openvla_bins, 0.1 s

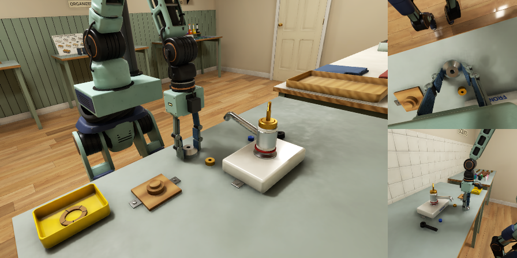R -16 56 682, 6 90 44, 76 -33 56, 53. Base. Camera 374, -6 -90 -44

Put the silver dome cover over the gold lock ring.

127 119 124 128 128 128 81 128 128 128
